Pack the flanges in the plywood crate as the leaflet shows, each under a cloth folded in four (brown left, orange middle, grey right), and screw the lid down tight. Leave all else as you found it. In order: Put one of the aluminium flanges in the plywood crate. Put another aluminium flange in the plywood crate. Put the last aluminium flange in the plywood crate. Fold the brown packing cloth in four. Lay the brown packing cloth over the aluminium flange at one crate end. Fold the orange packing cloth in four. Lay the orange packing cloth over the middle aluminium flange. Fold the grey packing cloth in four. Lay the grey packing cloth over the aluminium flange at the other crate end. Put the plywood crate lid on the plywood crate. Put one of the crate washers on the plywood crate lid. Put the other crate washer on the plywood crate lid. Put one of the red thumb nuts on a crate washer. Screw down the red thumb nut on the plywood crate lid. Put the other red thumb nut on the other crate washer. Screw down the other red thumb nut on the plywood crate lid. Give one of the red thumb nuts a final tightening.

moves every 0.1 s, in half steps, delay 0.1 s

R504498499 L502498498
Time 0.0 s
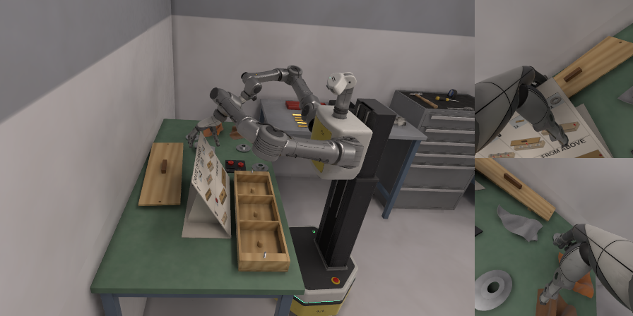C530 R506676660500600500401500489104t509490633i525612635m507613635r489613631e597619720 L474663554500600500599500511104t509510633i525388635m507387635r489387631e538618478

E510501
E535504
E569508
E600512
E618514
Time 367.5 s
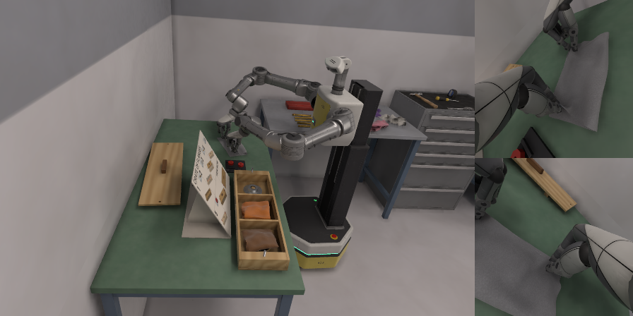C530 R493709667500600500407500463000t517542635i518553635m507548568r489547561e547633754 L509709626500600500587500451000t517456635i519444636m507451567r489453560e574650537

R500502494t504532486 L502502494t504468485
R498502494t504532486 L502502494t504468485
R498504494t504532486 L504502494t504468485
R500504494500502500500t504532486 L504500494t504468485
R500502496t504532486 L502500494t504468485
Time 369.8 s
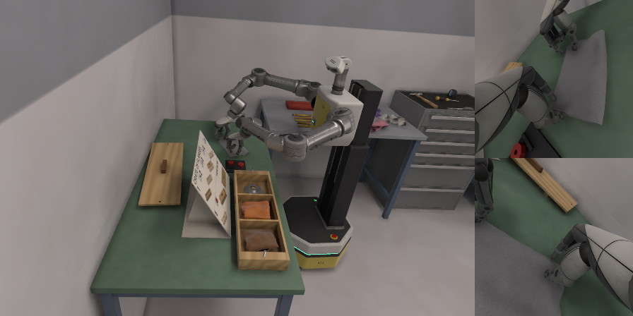C530 R490710664500600500407500464014t515530634i516572635m507547580r489543571e545634751 L510710623500600500587500451014t515471634i516428635m507453580r489457571e575650535

R500498500
hold
hold
R502492500 L504492500
R502484500 L504486500
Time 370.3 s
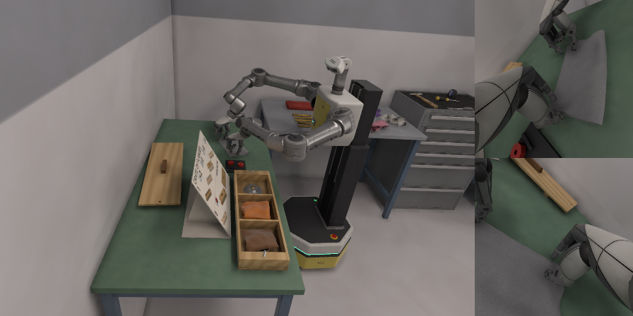C530 R489710664500600500407500464014t515530634i516572635m507547580r489543571e545634751 L511710623500600500587500451014t515471634i516428635m507453580r489457571e575650535

R502476502 L502476500
R504472502 L502470500498498500500
R504466506 L504466498498494500500
R501460512 L506464496500490498500
R499458518 L506462494500486498500
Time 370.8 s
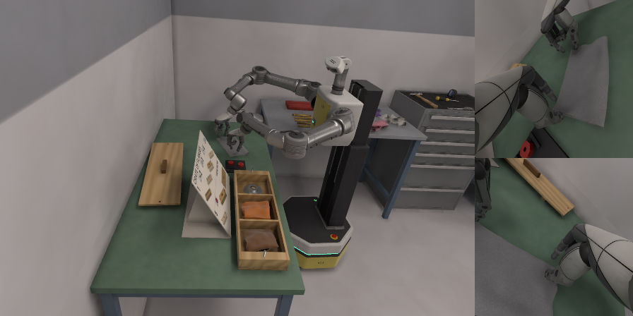C530 R489702665500600500407500464014t515530634i516572635m507547580r489543571e547630753 L511702623500600500589500455014t515471634i516428635m507453580r489457571e575645535

R501458520500500502500 L506464494500484500500
R501464520 L504468494500484500500
R501472516 L504474494500488500500
R499478510 L504480496498492500500
R499484508 L504486498498494500500
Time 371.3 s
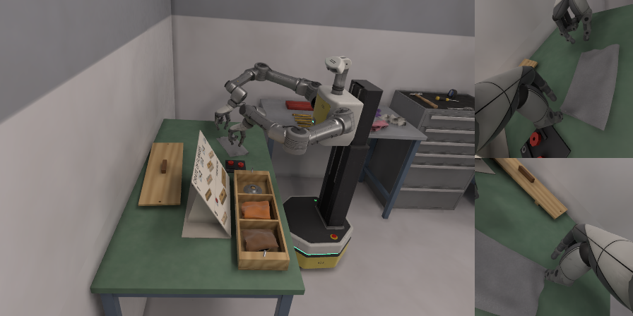C530 R489694670499600500407499464014t515530634i516572635m507547580r489543571e549626757 L512695621500600500594500466014t515471634i516428635m507453580r489457571e575640535

R502490504 L504492500500496500500
hold
L502498500
hold
Rt500498500i500502500 L502498498
R504498500500502500500t499494500i500506500 L504494494
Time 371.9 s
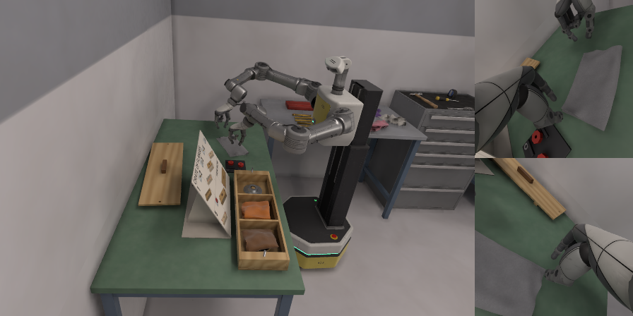C530 R489693670499600500407499464014t515529634i516572635m507547580r489543571e550625757 L512694621500600500595500468014t515471634i516428635m507453580r489457571e575640535

R506498498500508500500t499493500i500506500 L509490491500498500500
R508500497500514500500t499495500 L513486485500494500500
R508500495500516500500 L515484477500494500500
R510498495500522500500e492488475 L518480471500492500500
R510498493502526500500 L520474467500492500500
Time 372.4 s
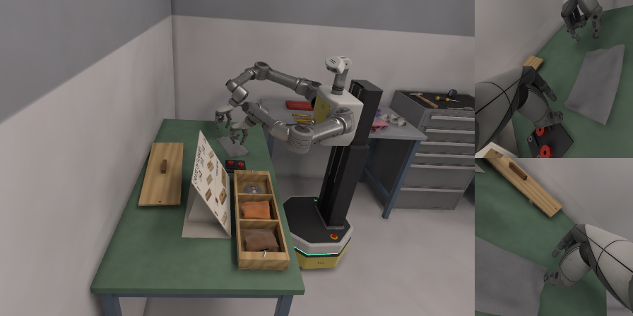C530 R490693669500600500403500477024t514523634i517578635m507547580r489543571e549623754 L515690616500600500596500473014t515471634i516428635m507453580r489457571e579637531

R513498491502528500500 L522472465500490500500
R512500493500528500500 L522472463500490500500
R512498495500528500500 L522474465498490500500
R512500493502526500500 L522474465498492500500
R512500493502526500500 L522476465500492500500
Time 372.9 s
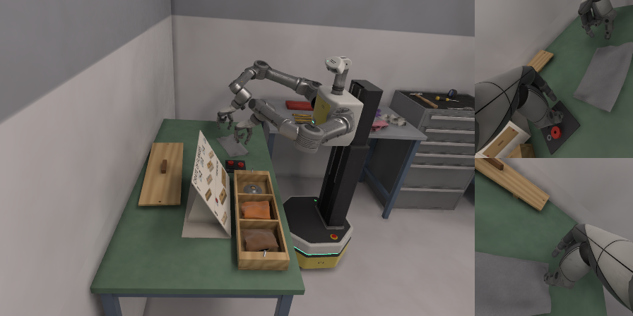C530 R493693667500600500400500503024t514523634i517578635m507547580r489543571e546621747 L520683606500600500598500481014t515471634i516428635m507453580r489457571e587632524

R513500491500528500500 L522478463500492500500
R513500489500528500500 L520482461500492500500
R513504487500528500500 L521484459500492498500
R513506489502528500500 L521488459500492498500
R513506489502526500500 L521488459498494500500
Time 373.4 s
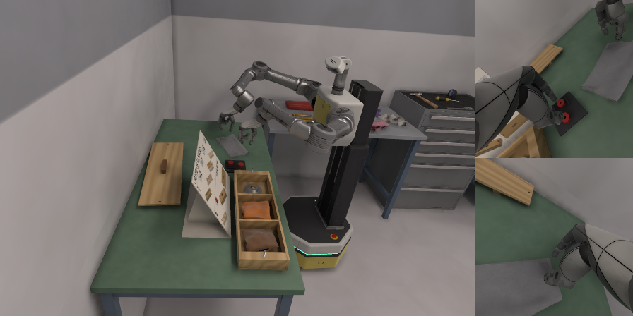C530 R496694664500600500404500529024t514523634i517578635m507547580r489543571e543621738 L526679595500600500599500489014t515471634i516428635m507453580r489457571e597629518

R515506487500526500500 L521488459498494500500
R515506487500528500500 L521488459500494500500
R513506487500528500500 L519490459500492500500
R513506487500526500500 L519490457500492500500
R513506489502526500500 L521490459500494500500
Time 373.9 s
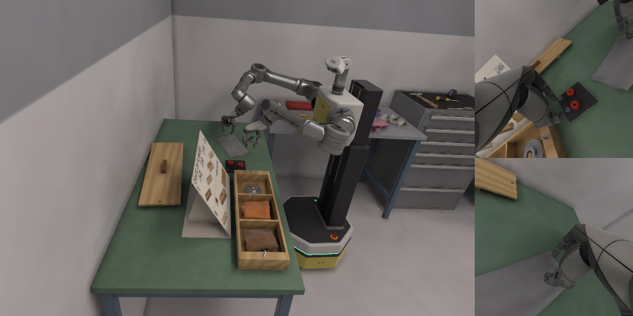C530 R499696660500600500415500552024t514523634i517578635m507547580r489543571e541622728 L530677583500600500600500495014t515471634i516428635m507453580r489457571e609626512

R513506489502528500500 L521488459500494500500e543482487
R513506487500528500500 L521488459498494498500
R513506489500528500500 L521488459498494498500
R513506489500528500500 L521488459500492500500
R513506487500526500500 L519488459500492500500
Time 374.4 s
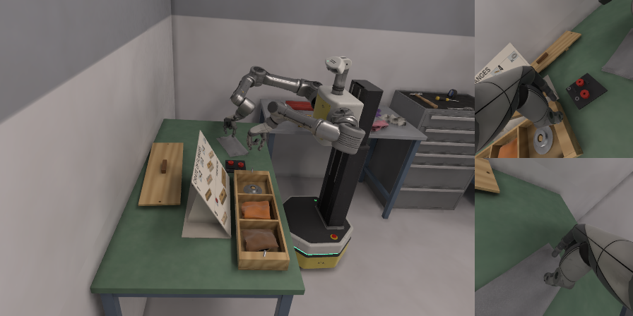C530 R502698656500600500431500573024t514523634i517578635m507547580r489543571e540625719 L535674571500600500600500501014t515471634i516428635m507453580r489457571e621622509

R515508487500526500500e499506460 L521488459500494500500
R513510489500528500500e501496454 L521490459500494500500
R513514489500528500500e503492454 L521490459500492500500
R515518489500526500500e503498456 L521488459500492500500
R513516491500522500500e502502462 L516490465500494500500
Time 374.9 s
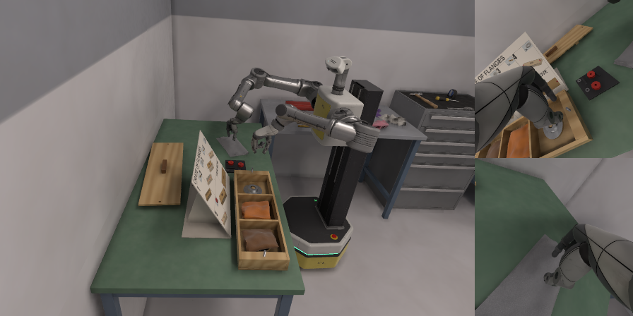C530 R505702652500600500452500588024t514523634i517578635m507547580r489543571e540625708 L540672560500600500600500508014t515471634i516428635m507453580r489457571e634618507

R510514493500520500500e502506466 L514492471500496500500
R506510494500516500500e504500474 L511494479498496500500
R506508496500510500500e503500480 L509494487
hold
L502496500
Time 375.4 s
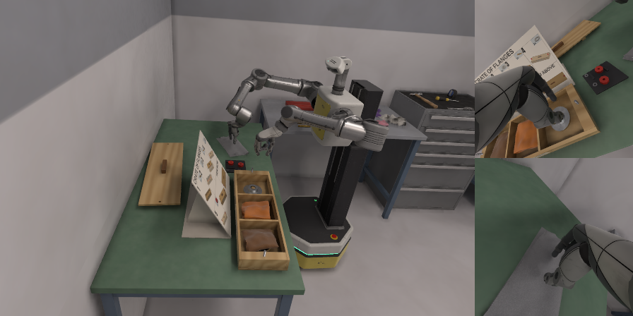C530 R507705651500600501463499593024t514523634i517578635m507547580r489543571e541624703 L543671554500600499599500510014t515471634i516428635m507453580r489457571e639617507

L502496502
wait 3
L502498504
R502498504
hold
hold
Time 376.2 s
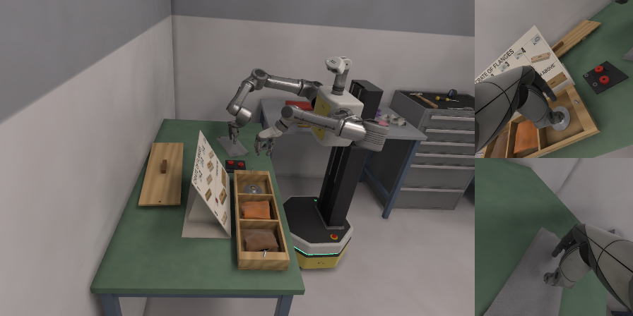C530 R507705651500600501463499593024t514523634i517578635m507547580r489543571e541624703 L543671554500600499599500510014t515471634i516428635m507453580r489457571e639617507

hold
R502500502
R500504502500502500500
R500506502
R502508502498504500500
R502512502
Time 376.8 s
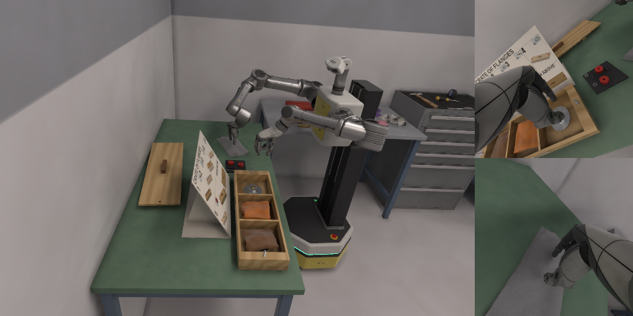C530 R507707651500600500464500593024t514523634i517578635m507547580r489543571e540625703 L543671554500600499599500510014t515471634i516428635m507453580r489457571e639617507

R500514502498504500500
R500516500
R502516500
R502512502
R502510504
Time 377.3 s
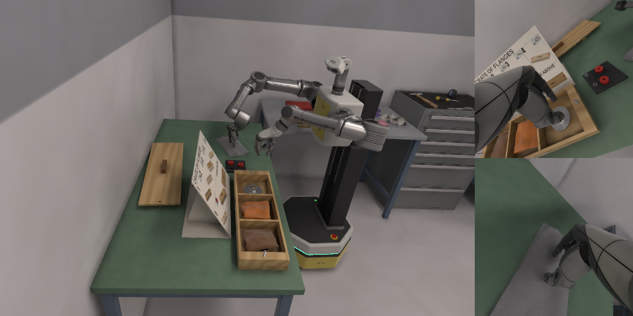C530 R507711651501600500466501594024t514523634i517578635m507547580r489543571e540628702 L543671554500600499599500510014t515471634i516428635m507453580r489457571e639617507

R502506504
R502504502
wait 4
R502502502
R502504502
hold
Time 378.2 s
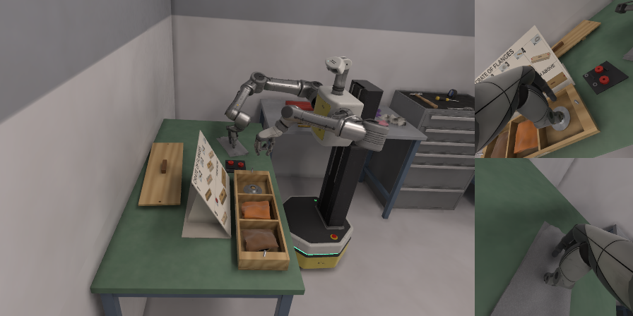C530 R507712651500600500466500594024t514523634i516578635m507547580r489543571e540629702 L543671554500600499599500510014t515471634i516428635m507453580r489457571e639617507

Ri499501500
R502504502500500500500
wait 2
Rt500503500i500497500
Rt501505500i500496500
R502506502i500496500
Ri500495500
R502504502t500504500
Ri500495500
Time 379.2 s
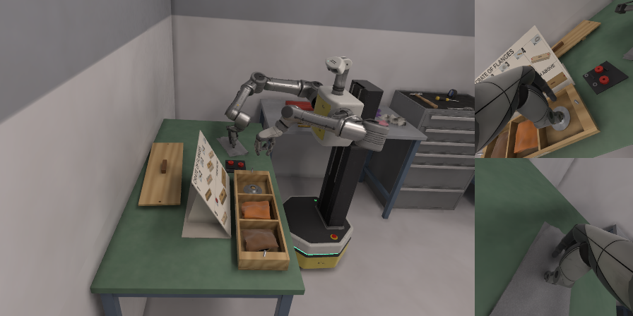C530 R507712651500600500466500594019t515526634i516576635m507547580r489543571e540629702 L543670554500600499599500510014t515471634i516428635m507453580r489457571e639617507

Rt501504500i501495500
R502506502t501504500i501494500
Rt501504500i501494500
Rt501504500i500495500
R502504502t501504500i500494500
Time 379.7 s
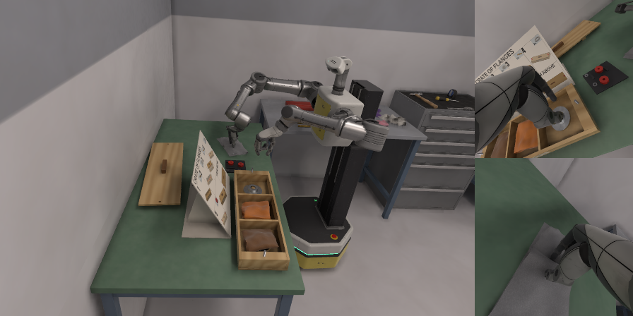C530 R507712651500600500466500594011t515531634i517569636m507547580r489543571e540629702 L543670554500600499599500510014t515471634i516428635m507453580r489457571e639617507

Rt500504500i500494500
R502506502t501504500i501494500
Rt501504500i501494500
Rt501505500i501494500
R502504502i501493500
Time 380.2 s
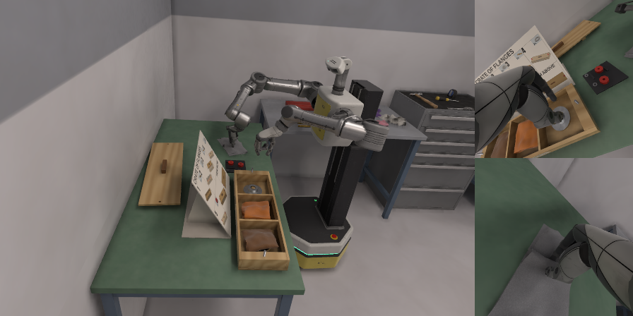C530 R507712651500600500466500594002t516536634i517562636m507547580r489543571e540629702 L543670554500600499599500510014t515471634i516428635m507453580r489457571e639617507

Rt501505500i501493499
Rt501506500i500498499
Rt500503499i500496499
Rt502515495i503483494m500500499r500500499
R502506502t503526490i505471488m500500496r500500497
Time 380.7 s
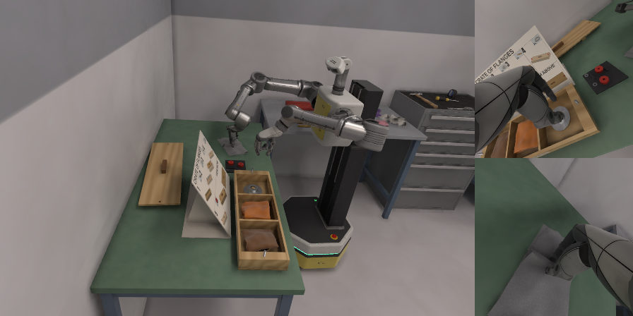C530 R507712651500600500466500594000t516537635i517560637m507547580r489543571e540629702 L543670554500600499599500510014t515471634i516428635m507453580r489457571e639617507

Rt504534485i507464482
Rt504533485m500500497r500500497
Rt504532485m500500497r500500497
Rt504532485m500500497r500500497
Rt504532485m500500497r500500497
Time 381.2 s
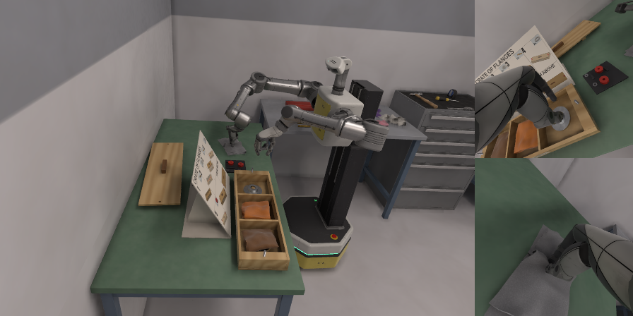C530 R506712651500600500466501594000t517539634i519555636m507547575r489544567e540629702 L543670554500600499599500510014t515471634i516428635m507453580r489457571e639617507

Rt504532485m500500497r500501497
Rt504532485m500500497r500501497
Rt504532485m500500497r500501497
R502506502t504532485m500500497
Rt504533486m500501497r500501498
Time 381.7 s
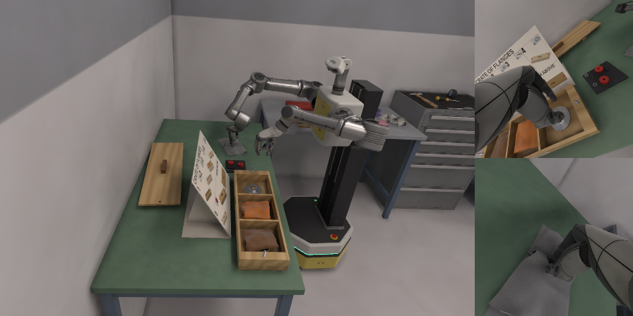C530 R506712651500600499466501594000t517539634i519555635m507548570r489545562e540629702 L543670554500600499599500510014t515471634i516428635m507453580r489457571e639617507

Rt504533486
Rt504533485r500502499
Rt504533485
Rt504533485
Rt504533485
Rt504533485
Rt504533485
R502498502t504533485
R502496502t504533485
R502490500t504533485
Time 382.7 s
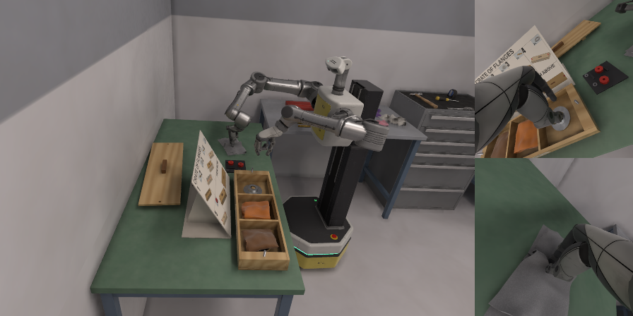C530 R506712651500600499466501594000t517539634i519555635m507549568r489547560e540629702 L543671554500600499599500510014t515471634i516428635m507453580r489457571e639617507

R504478500t504533485
R504468502502500502500t504533485
R502464502t504533485
R502462502t504533485
R502460502t504533485
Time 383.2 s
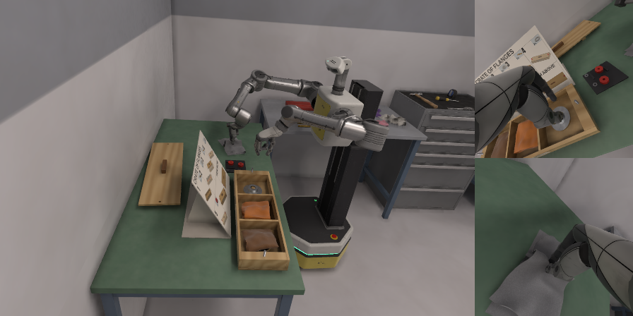C530 R507705651500600501466499594000t517539634i519555635m507549568r489547560e541624702 L543670554500600499599500510014t515471634i516428635m507453580r489457571e639617507

R502460502t504533485e508464493 L502498504
R502460502t504533485e511460491
R502458502t504533485e508468495
R502458502t504533485
R502460502t504533485
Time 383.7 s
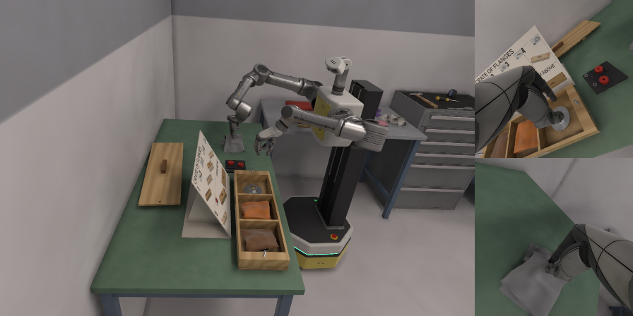C530 R507695651499600501466499594000t517539634i519555635m507549568r489547560e543615702 L543670554500600499599500510014t515471634i516428635m507453580r489457571e639617507

R502460502t504533485
R502460502t504533485e510468493
R502460502t504533485e514462493
R502460502t504533485e510472495
R502460502t504533485e508482499
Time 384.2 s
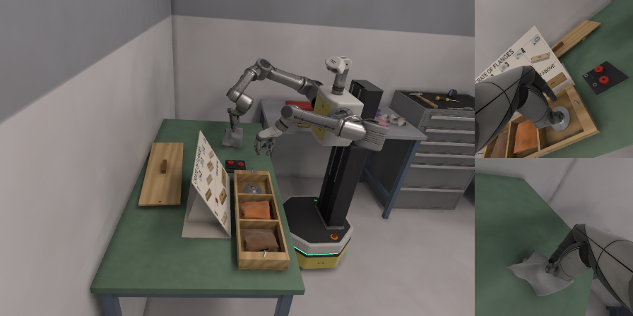C530 R507684651499600500466499594000t517539634i519555635m507549568r489547560e545607702 L543671554500600499599500510014t515471634i516428635m507453580r489457571e639617507

R500462502t504533485e508482497
R502468502t504533485e508482495
R502474502t504533485e508482493
R502480502t504533485e509482491
R502488502t504533485e507488490
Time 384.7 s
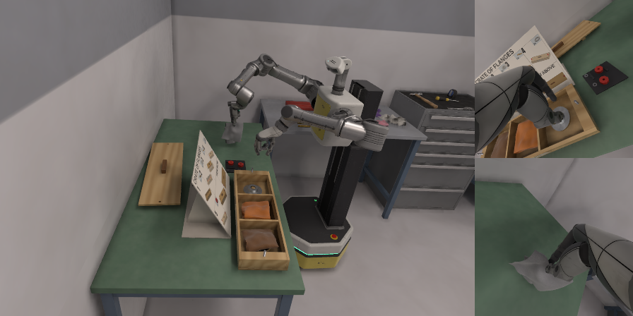C530 R506676651500600500466499594000t517539634i519555635m507549568r489547560e548601702 L543670554500600499599500510014t515471634i516428635m507453580r489457571e639617507

R502494502t504533485
Rt504533485
Rt504533485
Rt504533485
Rt504533485
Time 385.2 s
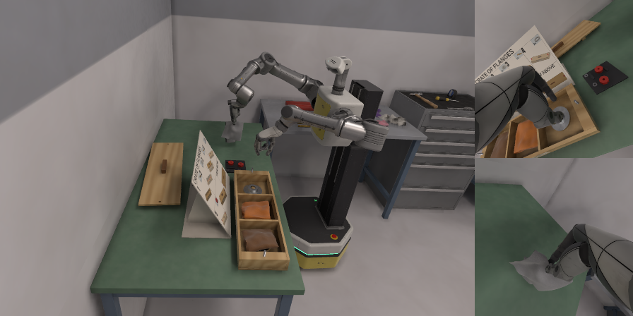C530 R506675651500600501466499594000t517539634i519555635m507549568r489547560e548600701 L543671554500600499599500510014t515471634i516428635m507453580r489457571e639617507

Rt504533485
Rt504533485
Rt504533485
Rt504533485
Rt504533485
Rt504533485
R506496500500498500500t504533485 L502496500
R508494497500494500500t504533485 L502496498
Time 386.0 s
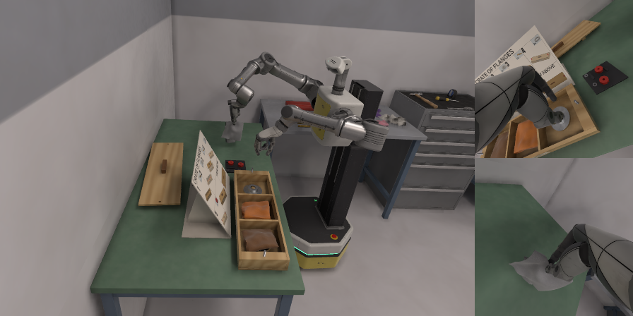C530 R507675650500600501466499594000t517539634i519555635m507549568r489547560e549599701 L543670554500600499599500510014t515471634i516428635m507453580r489457571e639617507

R513488491500490500500t504533485 L504496496500498500500
R519486487498488500500t504533485 L506496494
R525482484498484500500t504533485 L507494490500498500500
R527478482500482500500t504533485 L507494488500496500500
R529478478500480500500t504533485 L507494486
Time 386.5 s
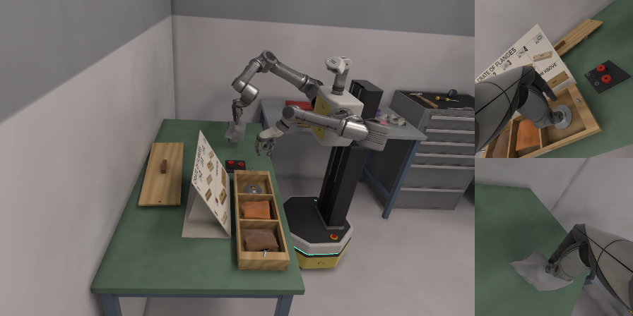C530 R512671646500600500454500589000t517539634i518555636m507549568r489547560e550596701 L544670552500600500599500513014t515471634i516428635m507453580r489457571e642616507

R530482476500480498500t504533485 L507494486500498500500
R530484476500478498500t504533485 L507494486500498500500
R532488476498478500500t504533485 L507494486500496500500
R534490476498480500500t504533485 L507494486500496500500
R534492476500480500500t504533485 L507492486500496500500
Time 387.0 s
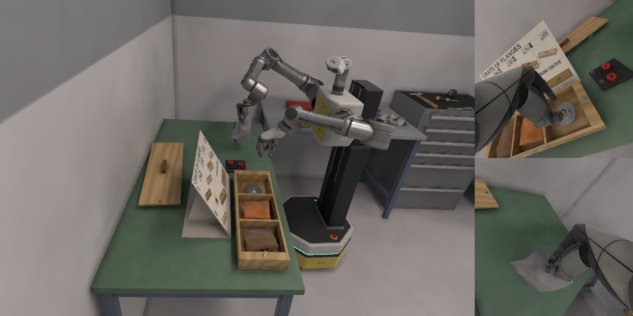C530 R519668639500600500437500578000t517539634i518555636m507549568r489547560e553592699 L545669547500600500599500515014t515471634i516428635m507453580r489457571e645615507

R534494474500478500500t504533485 L507494486
R534494474498478500500t504533485 L505494486500498500500
R534496476498480500500t504533485 L505494486500496500500
R532496476500480500500t504533485 L507492488
R534494476500478500500t504533485 L507492488500498500500
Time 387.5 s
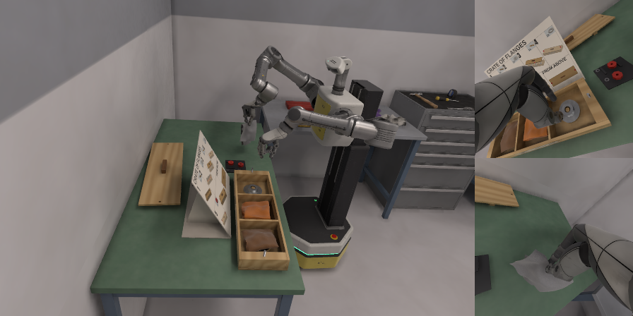C530 R528667631500600500423500564000t517539634i518555636m507549568r489547560e555589697 L546667543500600500598500518014t515471634i516428635m507453580r489457571e648614507

R534494474500478500500t504533485 L507494486500498500500
R534496474500480500500t504533485 L507494486500496500500
R534496474498480500500t504533486 L507494486
R534496476498480500500t504533486 L507494486498496500500
R534494476500478500500t504533485 L507494488
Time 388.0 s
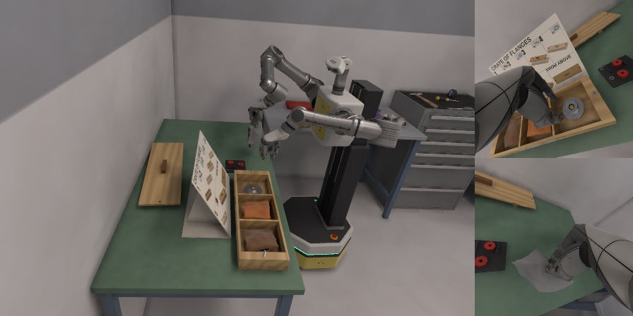C530 R536666624500600500412500548000t517539635i518555636m507549568r489547560e557587693 L547666539501600500598499521014t515471634i516428635m507453580r489457571e651613508

R534494474500478500500t504533485 L507492488500498500500
R534496472500480500500t504533485 L507492486500498500500
R534498470498480500500t504533486 L507494486500496500500
R534498468498478500500t504533486 L507494486
R532500466500478500500t504533485 L507494486500496500500
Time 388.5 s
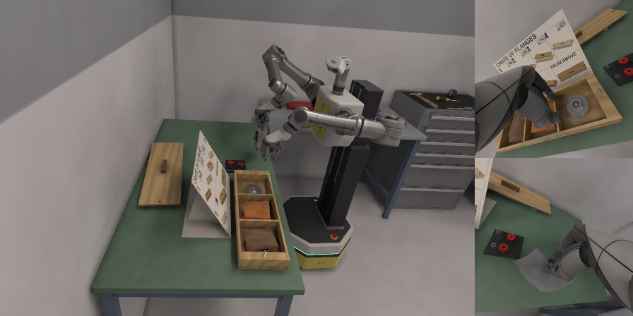C530 R545666615500600500404500529000t517539635i518555636m507549568r489547560e559586689 L549665535501600500597499523014t515471634i516428635m507453580r489457571e654612508

R532500464500480500500t504533485 L507494486
R534498462498480500500t504533485e512498473 L507494486500498502500
R534500462498478500500t504533485 L507492488500498502500
R534500462498478500500t504533485 L507492488500496500500
R532500462500478500500t504533485 L505492488
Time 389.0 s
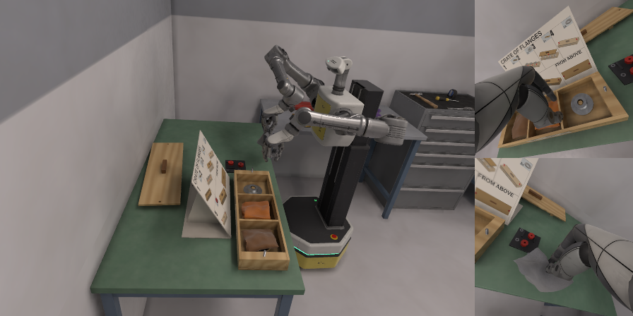C530 R554666604500600500400500510000t517540635i518556636m507549568r489547560e562586682 L550664530500600501597500526014t515471634i516428635m507453580r489457571e657611509

R530500466500482500500t504533485 L505494488500498500500
R526500470498484500500t504532485 L505494490
R521500477498488500500t504532485 L504496492498498500500
R515500485498490500500t504533485 L504496496498498500500
R510498493t504532485
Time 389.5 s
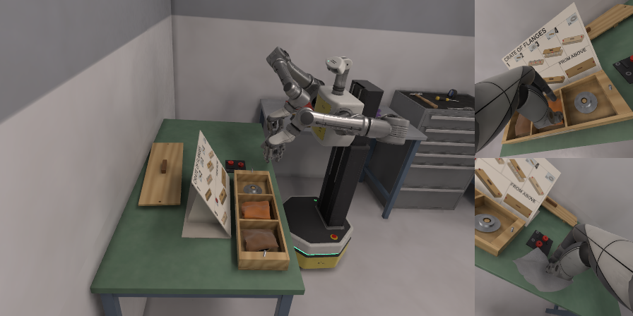C530 R560667596500600500400500496000t517540635i518556636m507549568r489547560e563587677 L551663527500600500596500528014t515471634i516428635m507453580r489457571e658611509

Rt504532485
Rt504532485
Rt504532485
Rt504532485
Rt504532485
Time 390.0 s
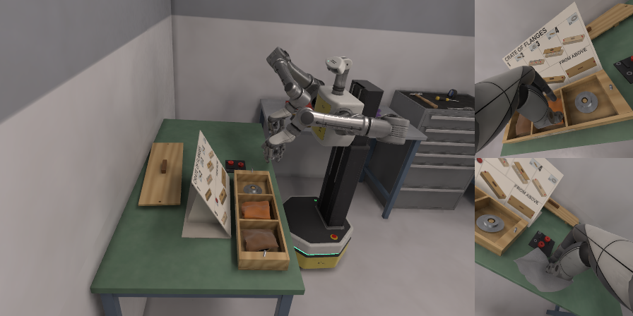C530 R560667596500600499400500496000t517540635i518556636m507549568r489547560e564587677 L551663527500600500596500528014t515471634i516428635m507453580r489457571e658611509

Rt504532485
Rt504533485
Rt504533485
Rt504532485 B500504500
Rt504532485 B500513500
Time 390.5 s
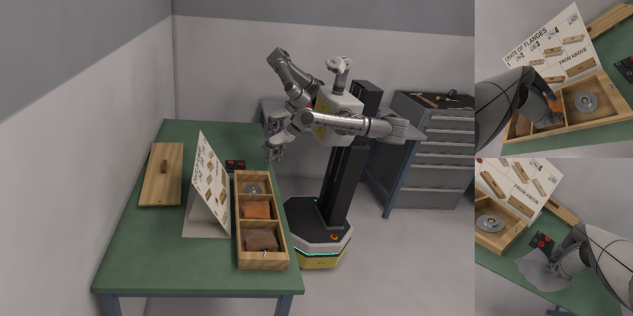C530 R560667596500600499400500496000t517540635i518556636m507549568r489547560e564587676 L551663527500600500596500528014t515471634i516428635m507453580r489457571e658611509

Rt504533485 B500524500
R502500494502500500500t504533485 B500534500
Rt504533485 B500542500
Rt504532485 B500549500
Rt504532485 B500553500
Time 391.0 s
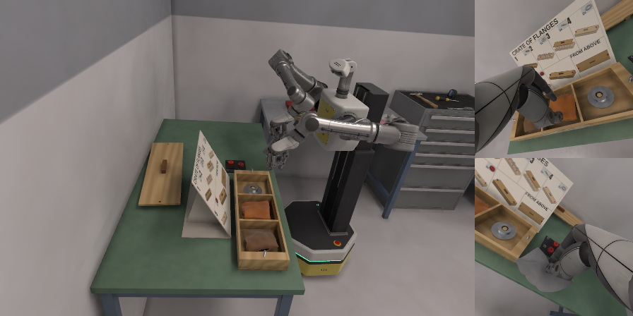C530 R562667576500600500400500496000t517540635i518556636m507549568r489547560e566587656 L553663508500600500596500528014t515471634i516428635m507453580r489457571e661611490

Rt504533485 L502496504 B500555500
R502498504t504533485 B500555500
Rt504533485 B500553500
Rt504532485 B500548500
Rt504532485 B500541500
